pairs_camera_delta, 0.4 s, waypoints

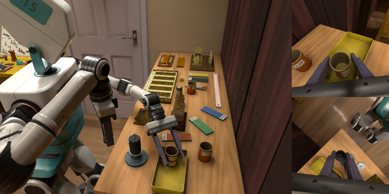R -127 140 700, 4 85 53, -42 -47 78, 31. L 112 249 838, 34 91 -26, -91 25 -32, 66. Base. Camera 705, -4 -85 -53

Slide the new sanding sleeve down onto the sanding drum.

R: position x=+0 y=+0 z=+0 grip=-3 | L: position x=+0 y=-6 z=-3 rotation rx=+0.0 ry=-0.2 rz=-0.1 grip=+2 | base forward=+0 left=+0 turn_left=+0.0
